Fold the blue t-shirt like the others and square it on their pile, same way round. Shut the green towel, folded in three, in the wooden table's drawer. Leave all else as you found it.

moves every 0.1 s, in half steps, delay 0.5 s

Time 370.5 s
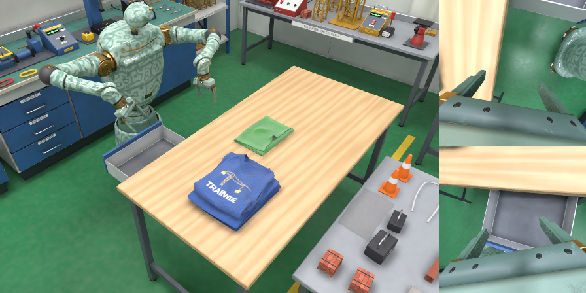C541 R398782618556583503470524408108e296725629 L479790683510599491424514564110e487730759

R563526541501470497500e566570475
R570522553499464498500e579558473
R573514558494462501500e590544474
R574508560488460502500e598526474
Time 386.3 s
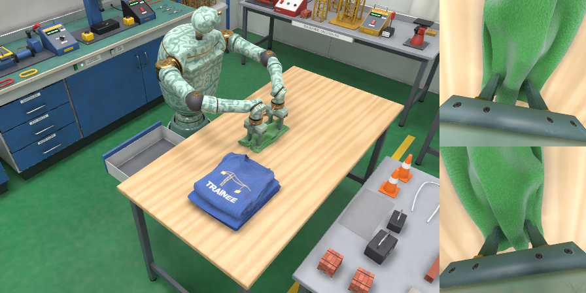C541 R542810616500600500576500434053e471743610 L572809648500600499425501566053e565745720

hold
hold
L501508502500498500500
R499506498498500501493 L500508500500498500493
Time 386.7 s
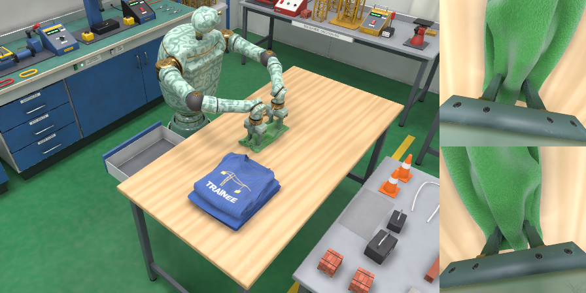C541 R542810616500600500575500434044e470743610 L572809648500600499425500566044e565746720

hold
R499508498500500500497 L501508502500500500497
hold
hold
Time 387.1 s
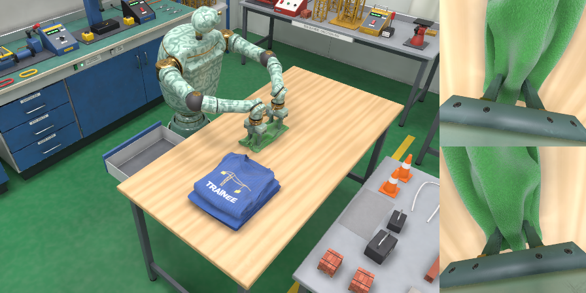C541 R542810616500600500575500434038e470743610 L572809648500600500425500566038e565745720

R500500500 L500500500500500500500
hold
hold
L500504500
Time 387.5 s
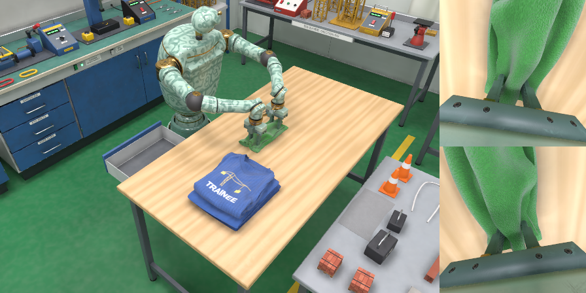C541 R542810616501600500575500434036e470743610 L572809648500600499425501566036e565745720

hold
hold
R500504500500500500493 L500502500500500500493
L500504500
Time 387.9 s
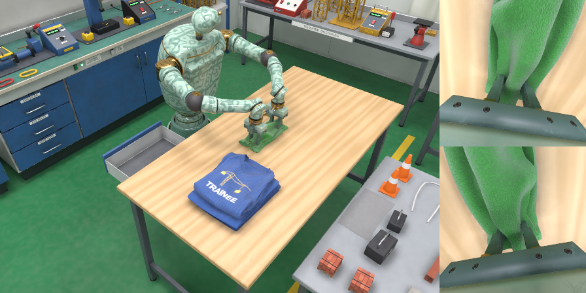C541 R542809616500600500575500434035e470743610 L572809648501600499425501566036e565745720

R500504500500500500497 L500506500500500500496
hold
R500506500500500500493 L501506502500500500493
L501504502
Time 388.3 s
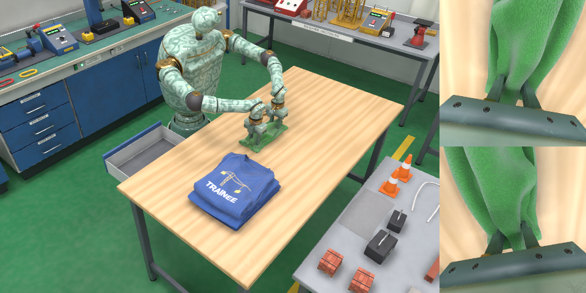C541 R542809616501600500575500434029e470743610 L572809648501600499425501566030e565745720

R500504500500500500493 L501504502500500500493
L501506502
R497506499500500500493 L501506502502500499493
hold
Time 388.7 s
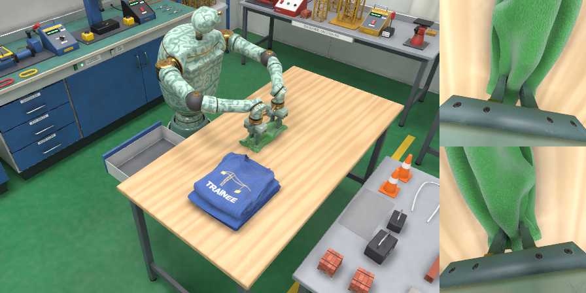C541 R542809616501600500575499434023e470743610 L572809647500600499425501566023e565745720

R497504499
hold
R499506498499500503493 L501504502500500500493
R499506498499500503504 L501504502500500500504
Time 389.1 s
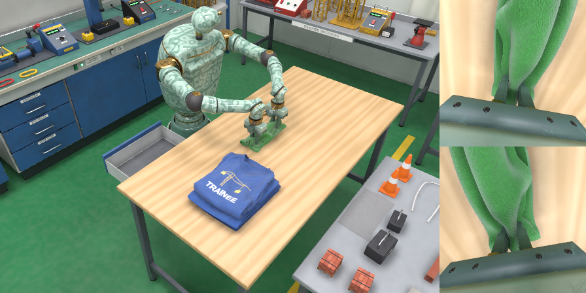C541 R542809616502600501575499434017e470743610 L572809647501600499425501566017e565745720

R497504499498500501504 L503506501500500500504
hold
hold
hold
hold
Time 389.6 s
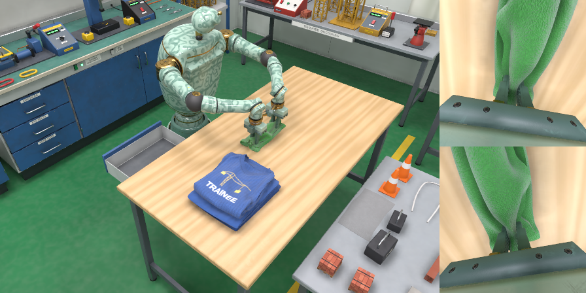C541 R542809616501600501575500434016e470743610 L572809648501600499425501566016e565745720

R499496498499498503500 L501500502503500501500
R497488499 L502492504
R496474502 L500478504
R495462503 L497464506
R492456507 L490458507
